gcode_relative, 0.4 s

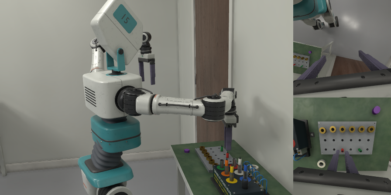R 507 -280 75, -1 0 -100, 50 87 0, 22. L 360 255 343, 0 0 -100, 0 100 0, 128. Base. Camera -417 -1294 652, 43 87 -23, 89 -45 -5

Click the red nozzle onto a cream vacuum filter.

T1 G91 G1 X1.1 Y1.1 Z-2.9
